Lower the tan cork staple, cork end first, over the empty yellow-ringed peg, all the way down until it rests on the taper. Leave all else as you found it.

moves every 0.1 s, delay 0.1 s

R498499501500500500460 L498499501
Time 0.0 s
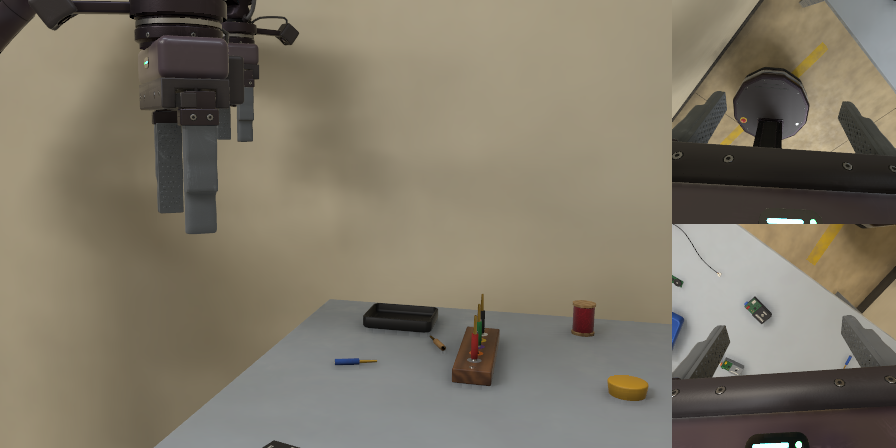C508 R472521382500600500461500592110e397441371 L463509505500600500539500408110e389441530

R504503503499500495460
R513509506499500486460 L498500500
R521515510499500477500
R529519515498500470460
R535521520497500467460
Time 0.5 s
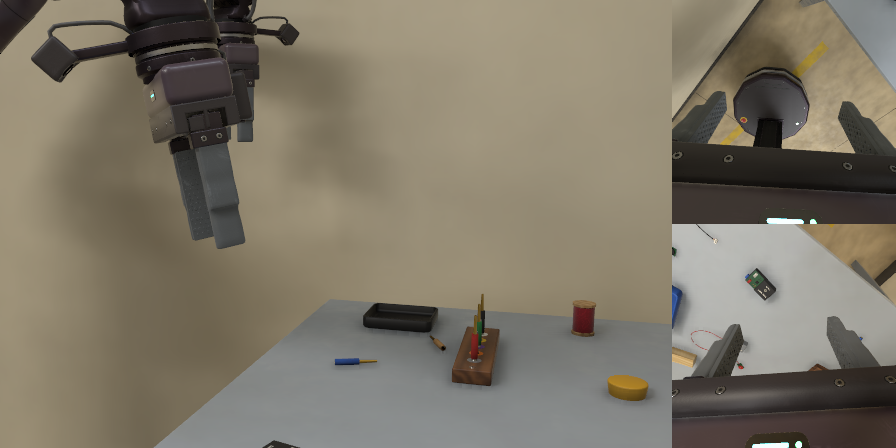C508 R481528386531595498463514592067e390451361 L463509505500600500539500408110e389441529

R539523524497500466460e503524484
R540523527497500468471
R539523529496500470500
R537522530496500473500
R536521531496501477500
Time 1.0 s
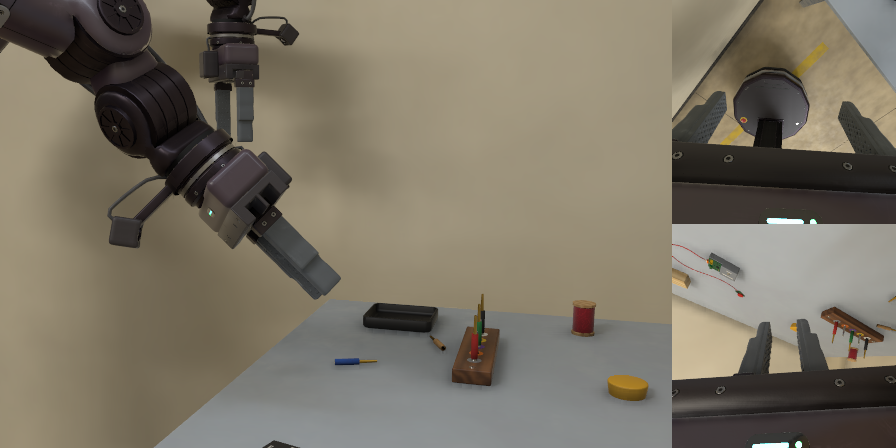C508 R503540401577563493478537590024e401466354 L463509505500600500539500408110e389441529

R532519531496502483500
R528517530496503489500
R525514528499505494500e524592508
R521512526505508498500e517592520
R518510526510511501500e517581531
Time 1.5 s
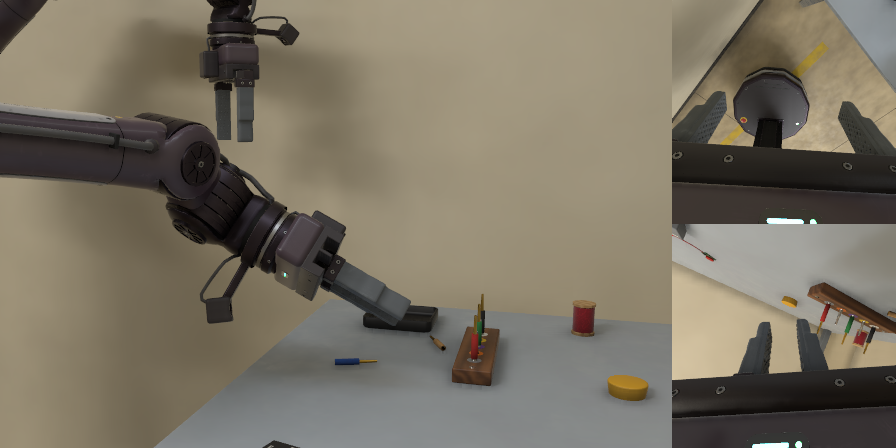C508 R519550417586548485493541591024e418511357 L463509505500600500539500408110e389441529

R516508527512513503500e521567541
R514506528514514505500e521561553
R512505527516516506500e518556562
R509504526518520508500e518546571
R507503526519523510500e518532576
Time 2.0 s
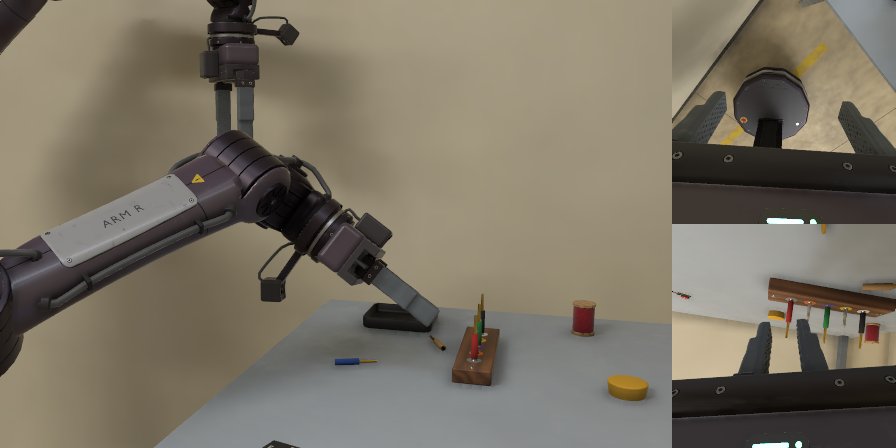C508 R528554431574563476519514597024e427544388 L463509505500600500539500408110e389441529

R505502526518525511500
R503501524516526511500
R502500522515527510500
R501500519513529510500
R500500517511530510500
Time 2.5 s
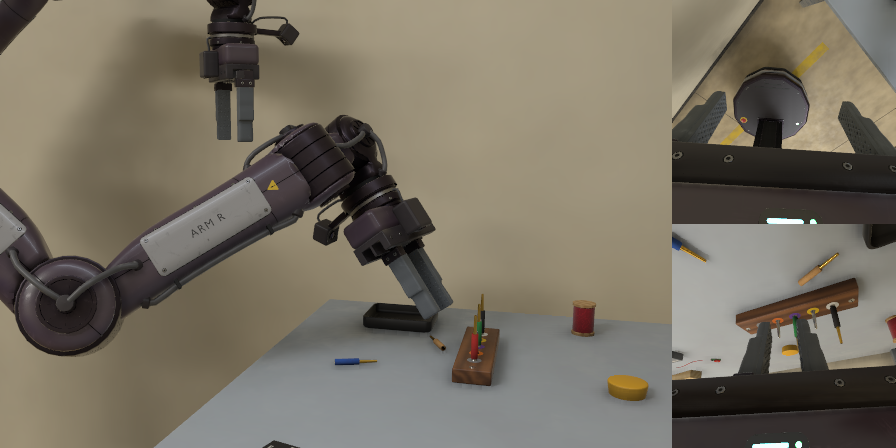C508 R530555444543584468565495576024e437544420 L463509505500600500539500408110e389441529

R500500516509530509500
R500501514508531508500
R499502512507531507500
R499504509505526505500
R499506504503518502500
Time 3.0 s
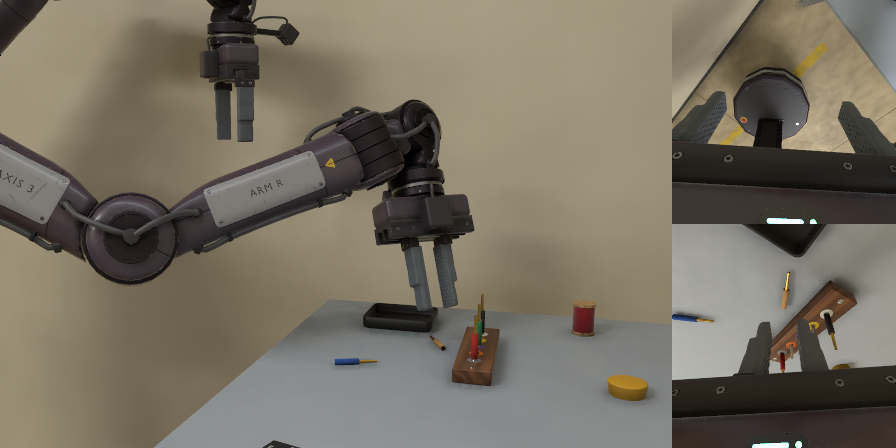C508 R531557451510594466596500528024e446530432 L463509505500600500539500408110e389441529

R499506501501510500500
R500504499
R500502499
hold
R498499500500500500500
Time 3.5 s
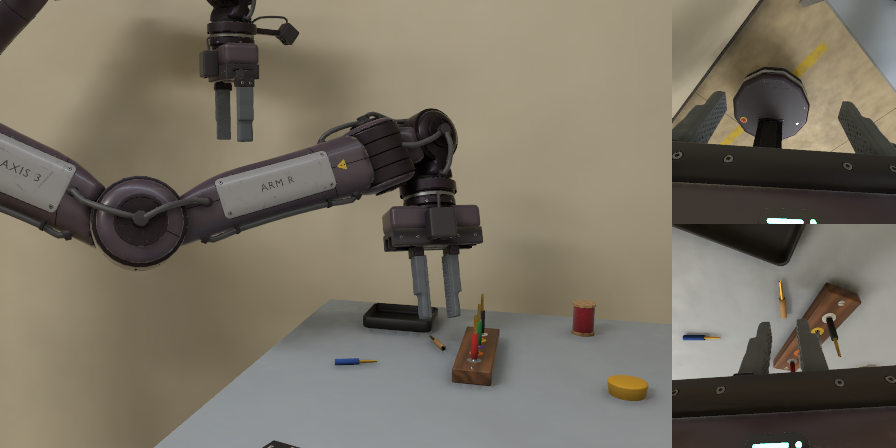C508 R531560451507594466598500520024e447529433 L463509505500600500539500408110e389441529

hold
hold
R498499501
hold
R497498501
R496498501
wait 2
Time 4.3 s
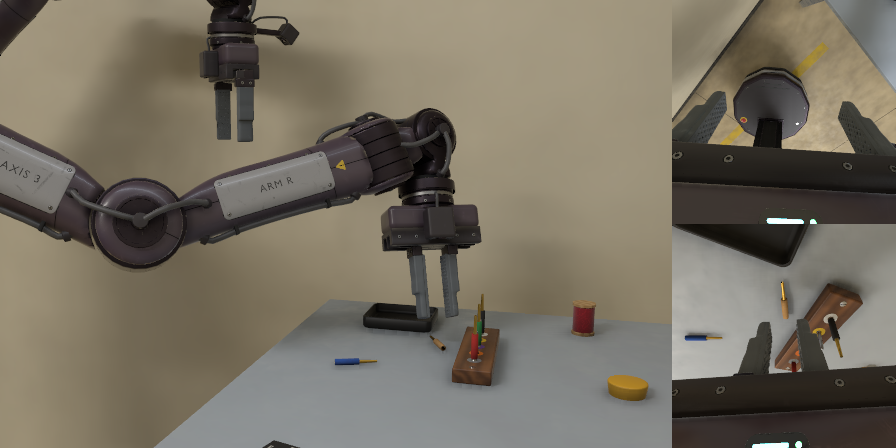C508 R531559451506594466598500519024e447529433 L463509505500600500539500408110e389441529

hold
R500506500
R501513499
R500514499
R498512500501500499500
R497508500
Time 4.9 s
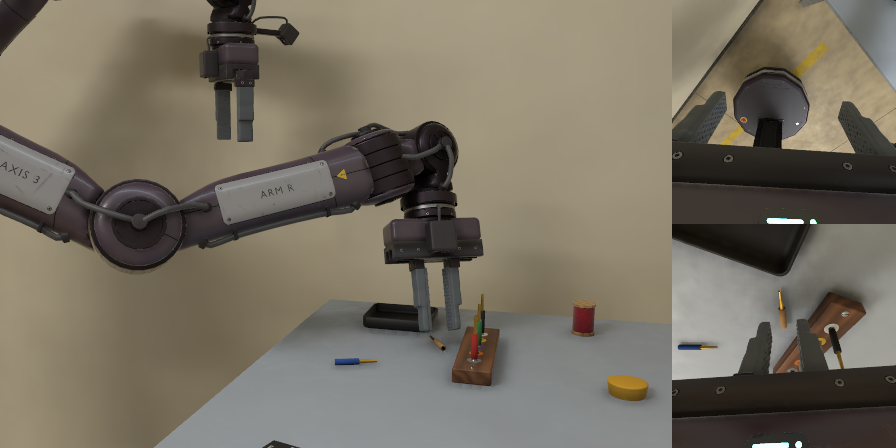C508 R531565451506594466598500519024e446530432 L463509505500600500539500408110e389441529

R498504500500500500476
R499502500
hold
R498499501
hold
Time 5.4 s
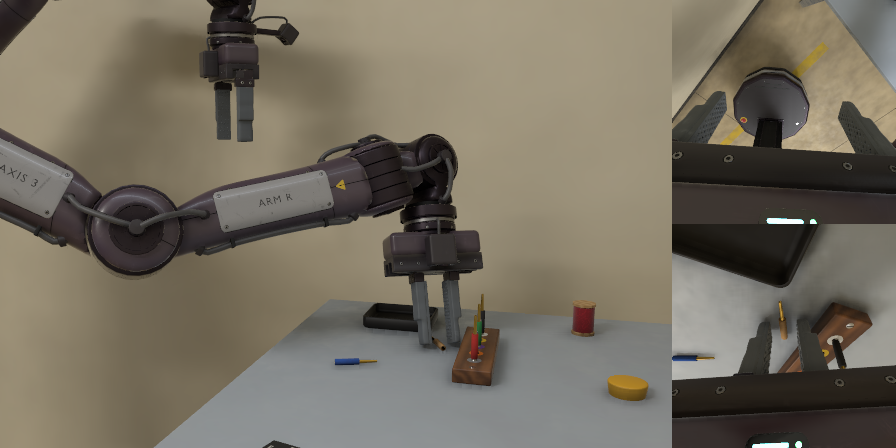C508 R531567451507594467598500519017e446531432 L463509505500600500539500408110e389441529

hold
hold
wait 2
R498491500
R498482500
R498476500
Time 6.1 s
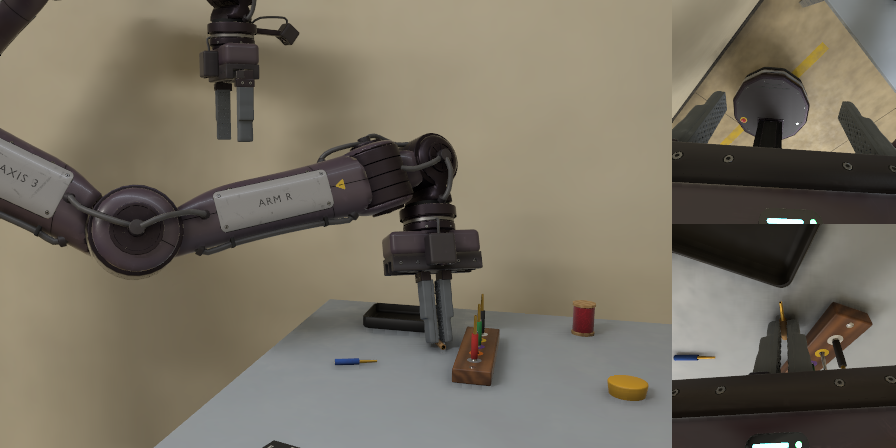C508 R531565451507594467598500519006e446530432 L463509505500600500539500408110e389441529

R498476500
R498484500
hold
hold
R499499501
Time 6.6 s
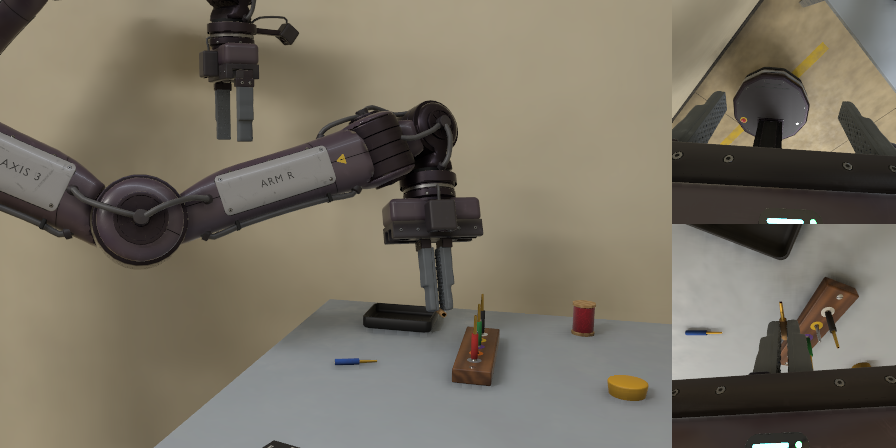C508 R531557450507594467598500519006e447528433 L463509505500600500539500408110e389441529

hold
hold
R499493500501506494500
R500487500502512487500
R502484500503517482500
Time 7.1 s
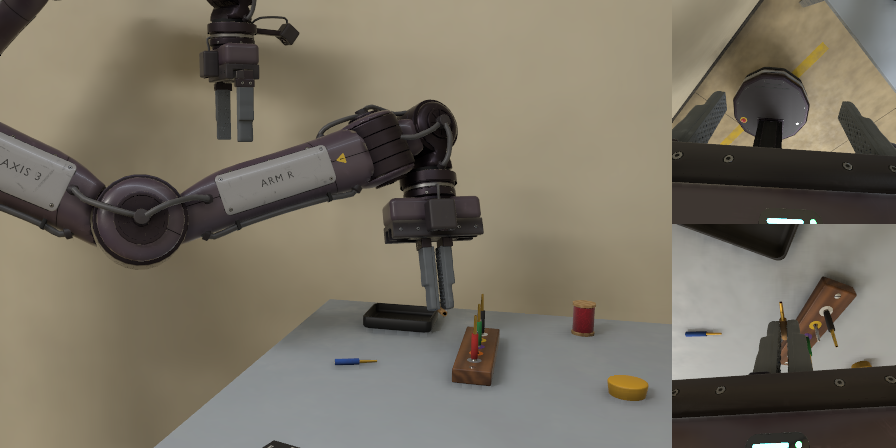C508 R532555451511594467599493513006e447530431 L463509505500600500539500408110e389441529

R503485499505521478500
R504486499507522477500
R505488499508522477500
R505489499509521477500
R504490498510520477500
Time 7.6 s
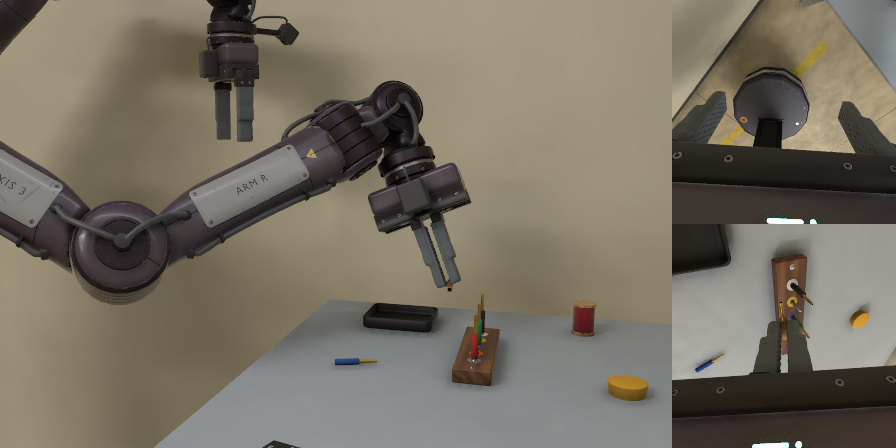C508 R535548450536588469585455472006e444536422 L463509505500600500539500408110e389441529

R504491498512520477500
R504492498513519478500
R504493498514518478500
R504494498516518478500
R503495497517517478500e496503488
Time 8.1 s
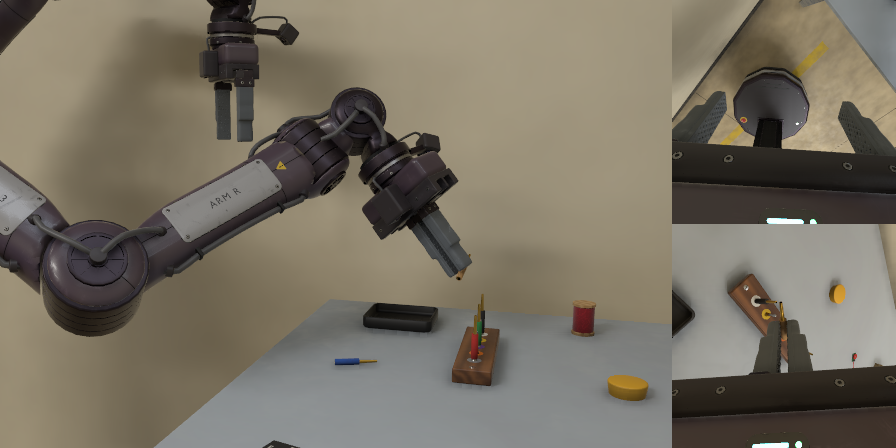C508 R538544449561574472543440433006e440540411 L463509505500600500539500408110e389441529

R503496497517515478500e496504493
R503497497518515478500e493508500
R502499497520514478500e489516511
R502500498521513478500e480527524
R501503497521512478500e470533534
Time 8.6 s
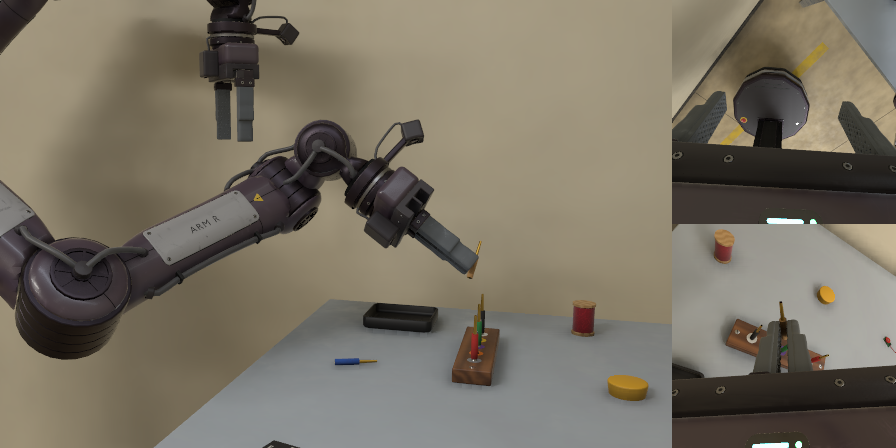C508 R540543447580554476498462408006e434547413 L463509505500600500539500408110e389441529

R501508496522511479500e460535538
R501513496522509480500e457531537
R501518497514506486500e467521530
R500519498506502494500e479511521
R500514500e489504514
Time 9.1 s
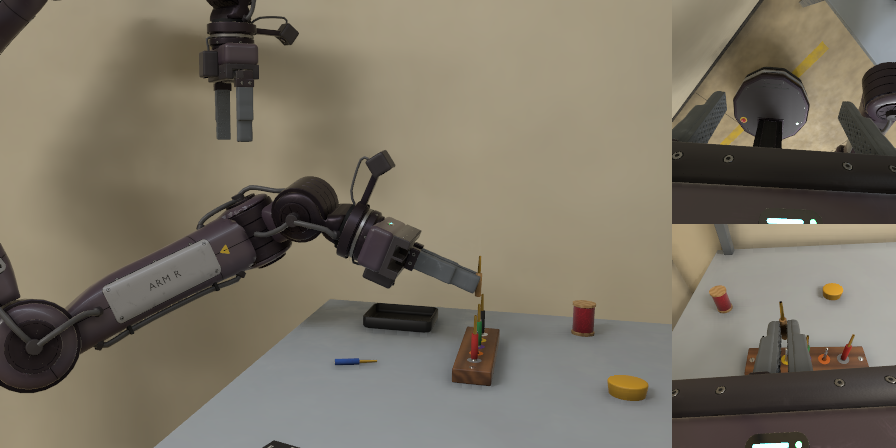C508 R541550445591535478476499403006e416561429 L463509505500600500539500408110e389441529

R499507501e495501509
Re499500505
R499500501
hold
hold
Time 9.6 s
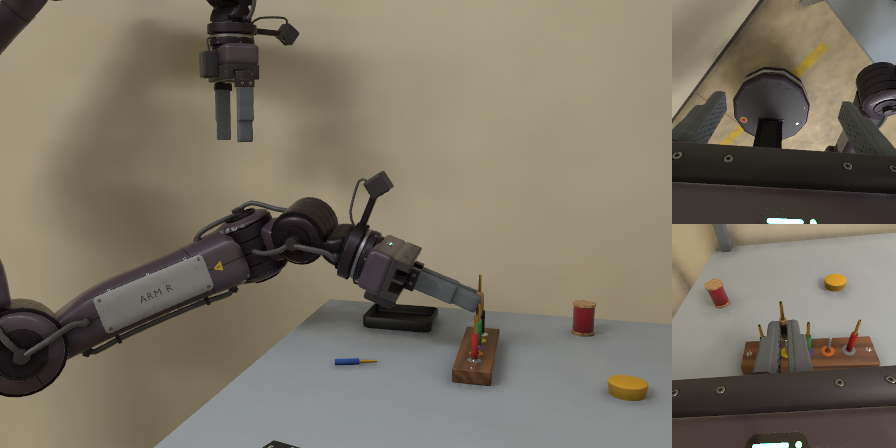C508 R542553445591535478477500403006e414562432 L463509505500600500539500408110e389441529

hold
hold
hold
R499498500
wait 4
R499500500500500499500e499499506
R499501500e497500510
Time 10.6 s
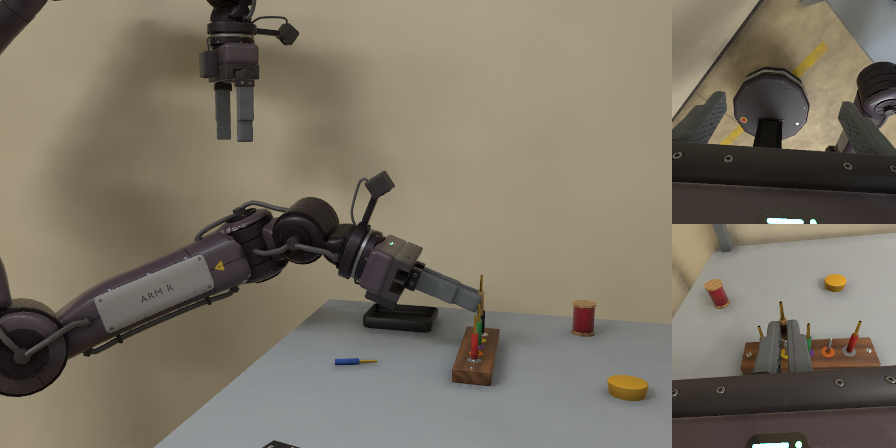C508 R542553445591534478477500403006e414562432 L463509505500600500539500408110e389441529

R498502501e497500510
R498501501e498499509
R499501500e499498508
R499501501e499499508
R498502500e498499509
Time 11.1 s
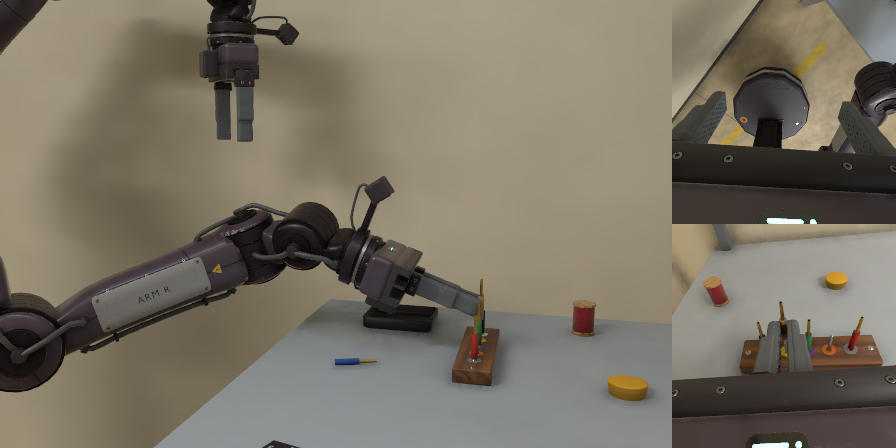C508 R542555445591534478477500403006e412562437 L463509505500600500539500408110e389441529

R498502500e498499509
R498503500e498499508
R499504501e498498508
R499505500e498498508
R499505500
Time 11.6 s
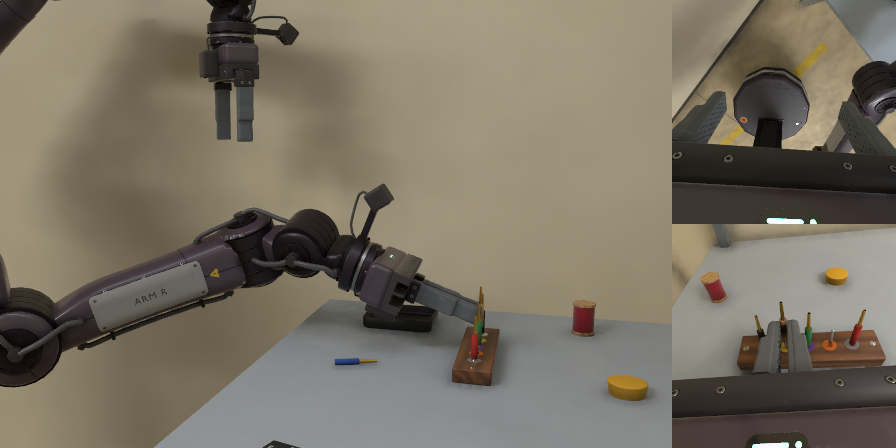C508 R542557445592534478477500403006e409561441 L463509505500600500539500408110e389441529

R499505500
R499505500
R499506500
R499505500
hold
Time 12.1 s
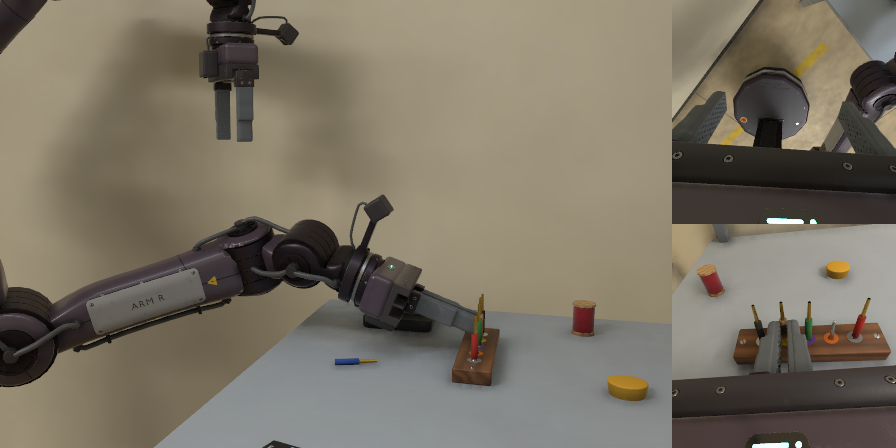C508 R542560445592534478477500403006e408562441 L463509505500600500539500408110e389441529

hold
R498500500500501500510
R498500500500501500507
hold
hold
R499497501
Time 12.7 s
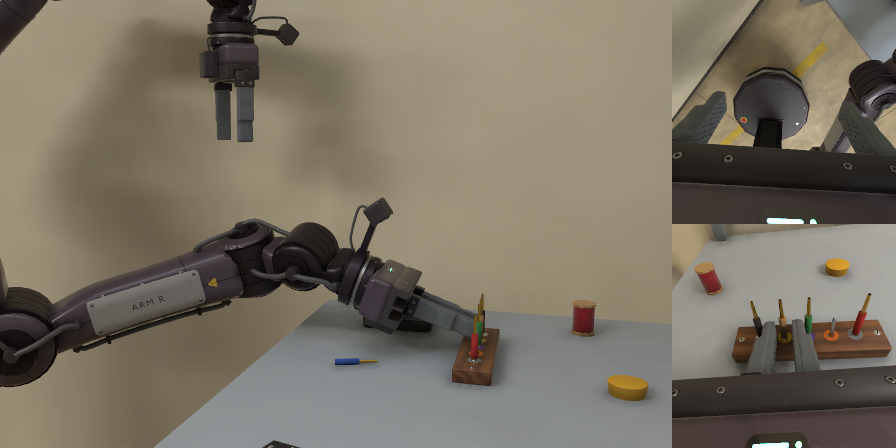C508 R542561445591534478476500403016e408562441 L463509505500600500539500408110e389441529

R497492501
R494487502
R490480503
R488474503500500500537
R487471504
